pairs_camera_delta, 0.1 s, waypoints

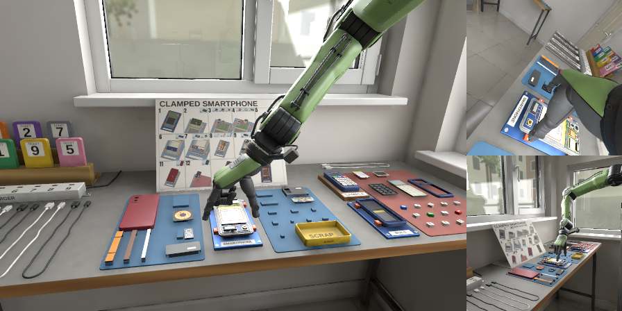R -5 132 606, -2 95 32, -99 3 -15, 68, tips 15 -9 124, 15 105 124, 6 43 75, -10 40 66. Base. Camera 375, 2 -95 -32

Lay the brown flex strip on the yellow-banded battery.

position x=+0 y=+0 z=+0 rotation rx=-0.1 ry=-0.3 rz=-0.3 grip=+3 thumb thumb_x=+0 thumb_y=-2 thumb_z=-1 index index_x=+0 index_y=+0 index_z=+0 middle middle_x=+0 middle_y=+0 middle_z=+0 ring ring_x=+0 ring_y=+0 ring_z=+0 | base forward=+0 left=+0 turn_left=+0.0
